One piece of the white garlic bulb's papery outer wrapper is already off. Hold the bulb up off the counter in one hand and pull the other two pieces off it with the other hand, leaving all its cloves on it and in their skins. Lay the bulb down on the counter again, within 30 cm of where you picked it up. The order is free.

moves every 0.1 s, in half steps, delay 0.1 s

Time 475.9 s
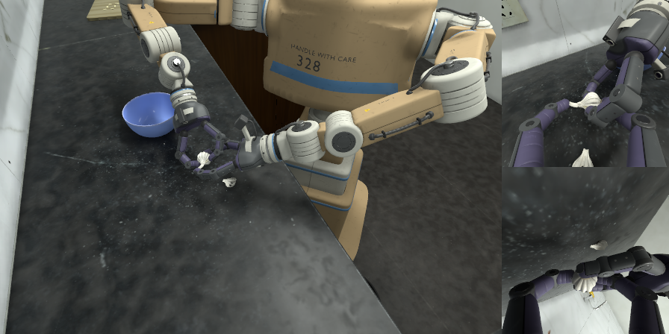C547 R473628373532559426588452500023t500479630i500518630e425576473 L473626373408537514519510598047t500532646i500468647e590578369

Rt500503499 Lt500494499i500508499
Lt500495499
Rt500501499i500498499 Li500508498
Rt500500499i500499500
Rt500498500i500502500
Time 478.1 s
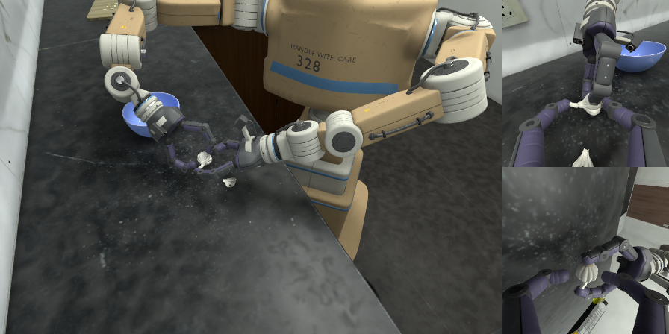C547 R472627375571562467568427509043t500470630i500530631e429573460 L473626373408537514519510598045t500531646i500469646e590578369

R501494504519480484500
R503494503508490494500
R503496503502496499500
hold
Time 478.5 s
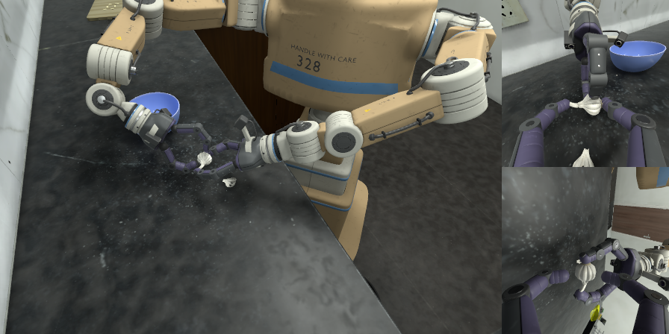C547 R472626376580558482559420508043t500470630i500530631e436571447 L473626373408537514519510598045t500531646i500469646e590578369

hold
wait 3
R506496502
hold
hold
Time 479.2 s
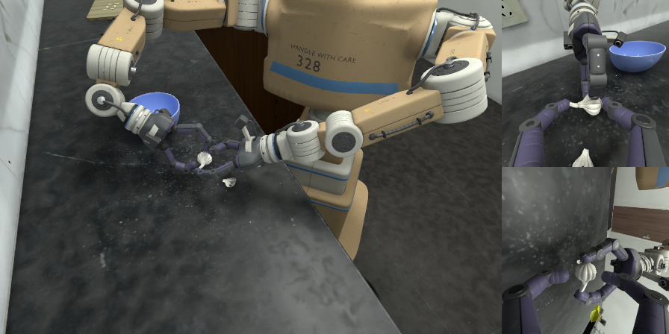C547 R472626376580558483559420508043t500470630i500530631e437571447 L473626373408537514519510598045t500531646i500469646e590578369

hold
Lt500492498i500511498
Lt500491498i500512497
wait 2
R505498503t500503500i500498499
R507498504i500496499
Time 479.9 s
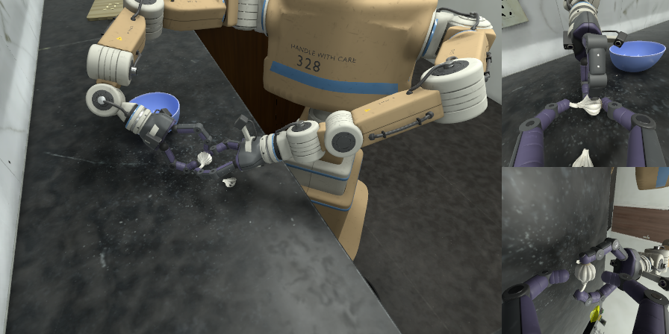C547 R472626376580558483559420507043t500470630i500530631e437571447 L473626373408537514519510598045t500531646i500469646e590578369

R508498502501502502500t500502500i500498500
R506500502t500502499i500497499
Rt500510500i500491500
Rt500511500i500489500
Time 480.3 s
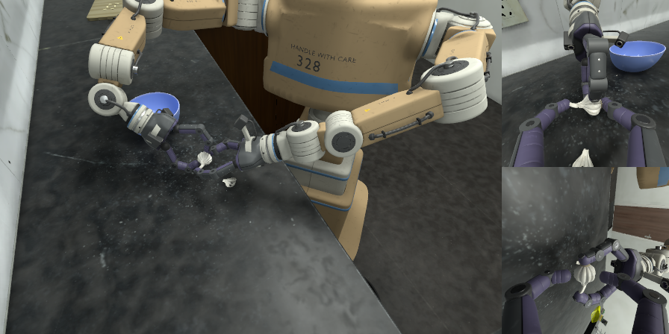C547 R472626376579558482560420506038t500473630i500527630e436571447 L473626373408537514519510598045t500531646i500469646e590578369

R503496503t500509501i500490501
Rt500496499i500500499
Rt500496498i500499498
L501496502500500500500
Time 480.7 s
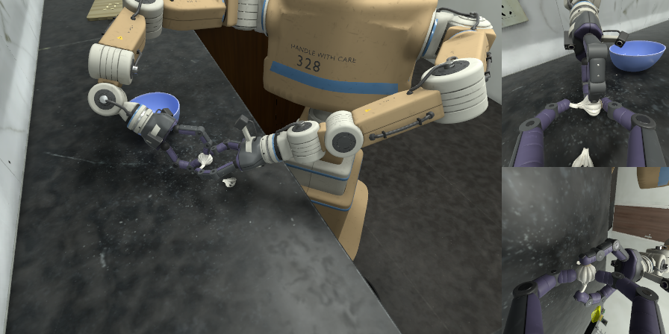C547 R472626376579558482560420506025t500479631i500521632e436571447 L473626373408537514519510598045t500531646i500470646e590578369

Rt500503500i500496499
Rt500503500
hold
hold
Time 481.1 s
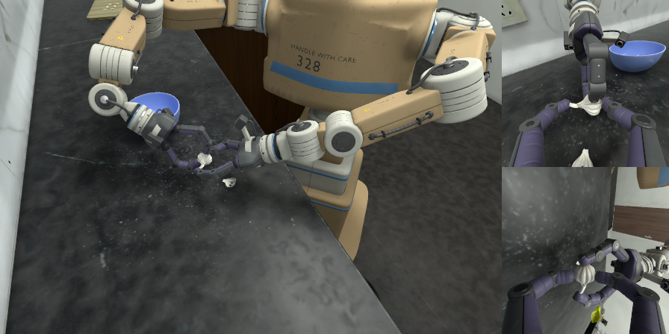C547 R472627376579558482560420506026t500478630i500520630e436571447 L473626373408537514519510598045t500531646i500469646e590578369

R503496503
R501494502
R499494502
R499494502
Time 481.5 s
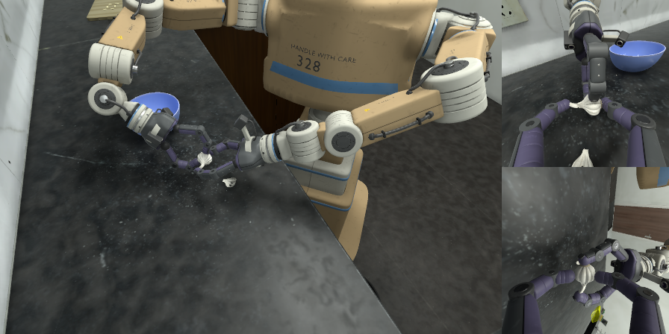C547 R472626376579558482560420506026t500478630i500520630e436571447 L473626373408537514519510598045t500531646i500469646e590578369

R499494504i500497499
R499494504
R499494502t500502500
R499494502i500498500
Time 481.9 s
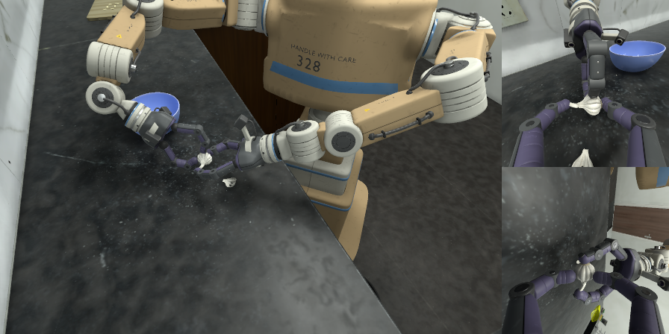C547 R471626376579558482560420507022t500479629i500518630e436571447 L473626373408537514519510598045t500531646i500469646e590578369

hold
R499494504t500502499i500497499
hold
Ri500497499
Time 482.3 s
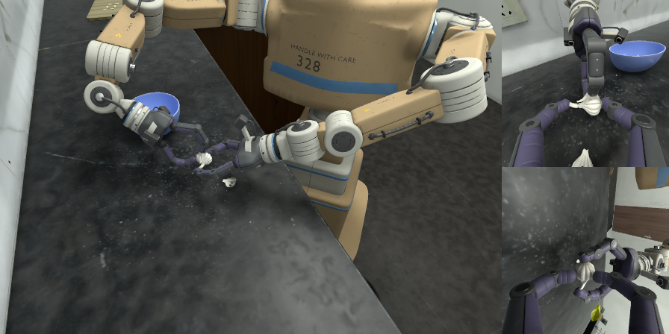C547 R471625377579558482560420506021t500479630i500517630e436570447 L473626373408537514519510598045t500531646i500469646e590578369

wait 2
R501496502
R497492503
R486484507
R477480510499500502500 L504498501
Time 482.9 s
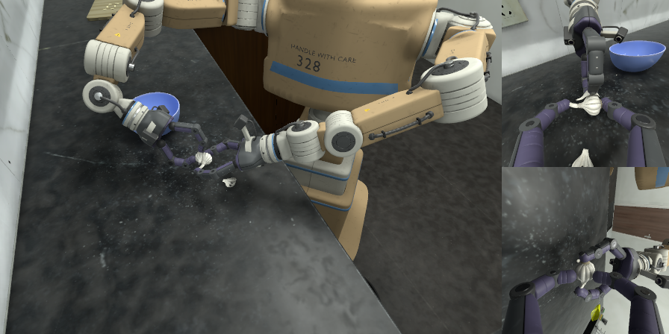C547 R470625377579558482560420506021t500480630i500517630e436570447 L473626373408537514519510598045t500531646i500469646e590578369

R475486516499500512500 L504506501502500499500
R478496521500500525500 L502516501505500497500
R483502524498500537500 L501520502505500495500
R489506524499500541500 L503518503505500495500
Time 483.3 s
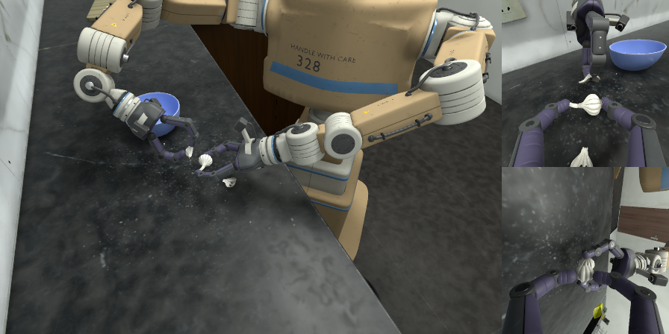C547 R464623379574565482567426507021t500479630i500517630e436565450 L473628373409538515519508598045t500531646i500469646e589579369

R491510527498500545500 L504518501
R489512526498500545500 L504520501503500497500
R489514526499500543500 L503518503505500495500
R489514526498502545500 L502514501
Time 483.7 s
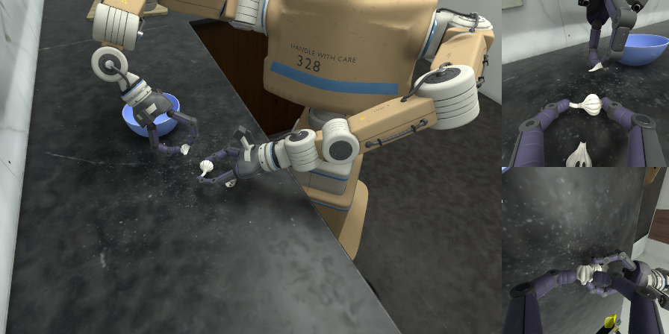C547 R460626384551584480586450508021t500480630i500517630e436557456 L473633373410540516519504598045t500531646i500469646e588582370

R492514523498502545500e505486505 L502510501502500499500
R495514519499500543500e505492497 L504506501502500499500
R496520515500500529500 L504502501
R496526514500500515500
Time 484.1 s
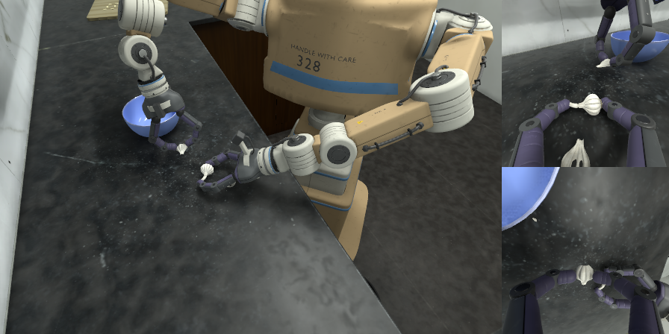C547 R457630389522595479597479507021t500480630i500517630e437553459 L473636373411542517520501598045t500531646i500469646e587584370

R497528510
R501522504499500502500
R504518501
R504512501
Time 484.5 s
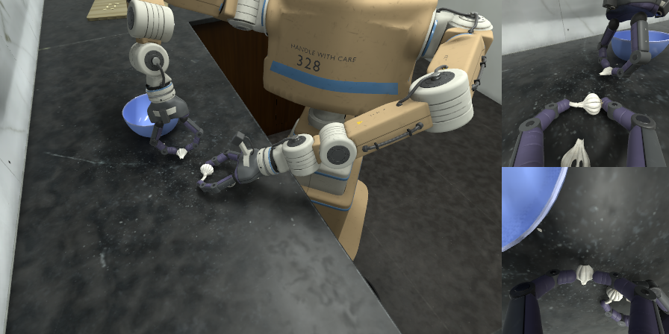C547 R456636391516596479599485507021t500480630i500517630e436555459 L473636373411542517519501598045t500531646i500469646e587584370

hold
R501500502
hold
hold
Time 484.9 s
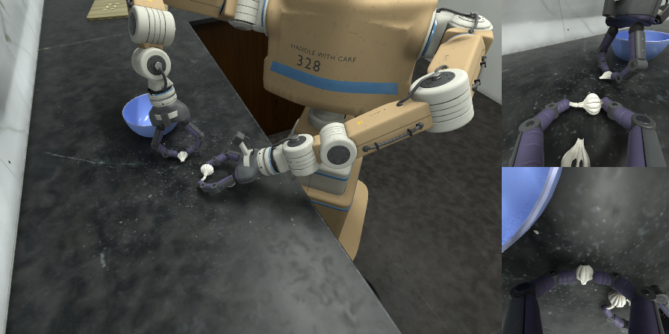C547 R456638391516596479599486507021t500480630i500517630e435556458 L473636373411542517519501598045t500531646i500469646e587584370

R504496501
hold
Rt500501500i500498499 Lt500496499i500506499
Rt500499500i500499500 Lt500501500i500501500
Rt500498500i500502500 Lt500502500i500498500
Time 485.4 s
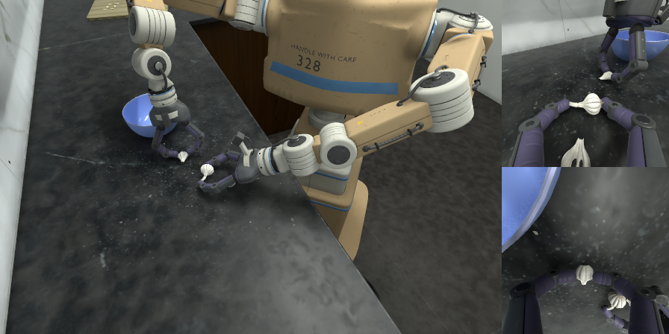C547 R456638391516596479599486507021t500479630i500517630e435556458 L473636373411542517519501598046t500531646i500469646e587584370

Rt500495500i500505500 Lt500504500i500496500
Rt500494500i500510500 Lt500508500i500492500
Ri500508500
hold
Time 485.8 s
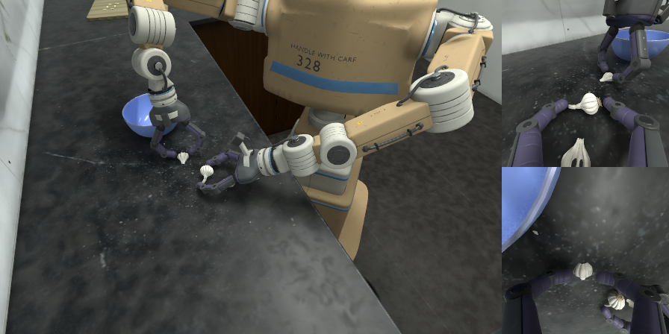C547 R456638391516596479599486507033t500474630i500524630e435556458 L473637373411542517519501598058t500538646i500463646e587584370

hold
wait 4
R502486501 L506490500
R502470501 L513476499
R501452502 L523462498
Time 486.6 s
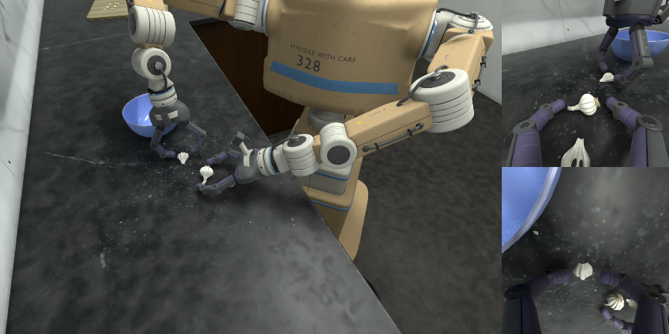C547 R456638391516596479599486507038t500472630i500527630e435556458 L473636373411542517519501598063t500540646i500460646e588583370

R500442506 L534452497
R497440510 L539446494
R495446509 L545444493
R495456509 L545446493
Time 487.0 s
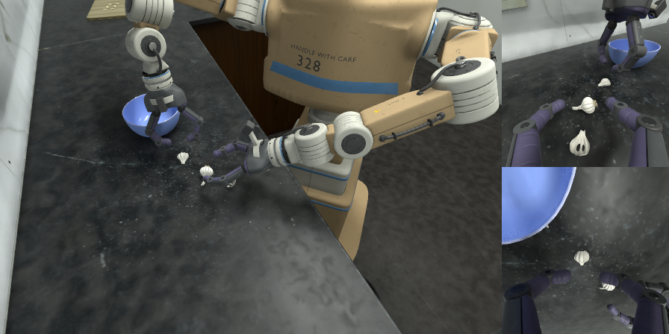C547 R455627392516596478599486507038t500472630i500527630e437551461 L479627372411542517519501598063t500540646i500460646e594576367

R498464508 L543450493
R500476506 L537458493
R501488502 L532464496
L526470497
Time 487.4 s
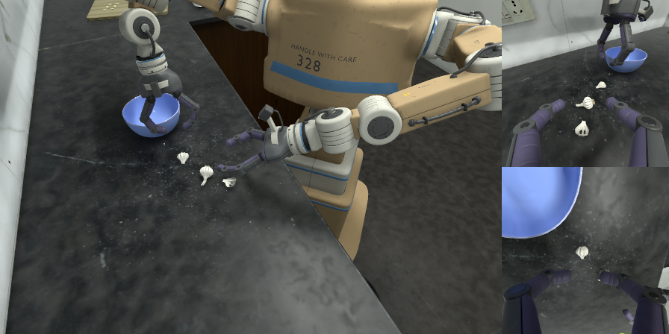C547 R454620393516596479599486507038t500472630i500527630e438548463 L487617370411542517519501598063t500540646i500460646e603568365

L521476497
L515484500
L508490500
hold
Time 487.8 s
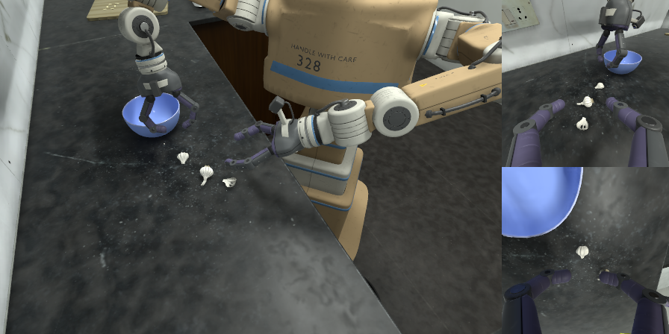C547 R454619393516596479599486507038t500472630i500527630e438548463 L491613369411542517519501598063t500540646i500460646e608564365

hold
hold
hold
hold
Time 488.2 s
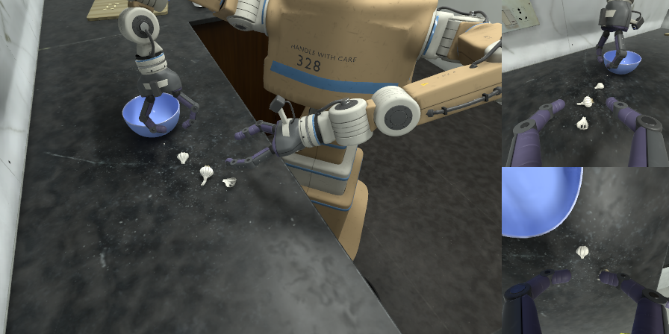C547 R454619393516596479599486507038t500472630i500527630e438548463 L492612369411542517519501598063t500540646i500460646e608564365

hold
hold
hold
hold
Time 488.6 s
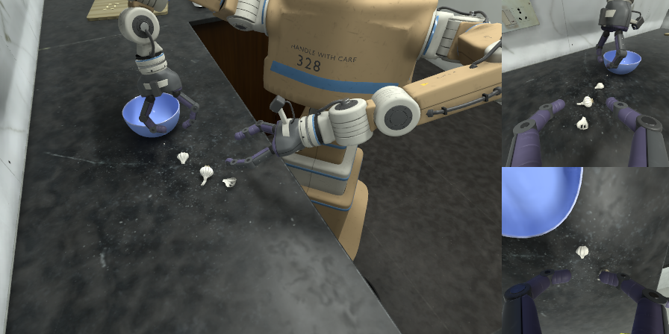C547 R454619393516596479599486507038t500472630i500527630e438548463 L492613369411542517519501598063t500540646i500460646e608564365

done
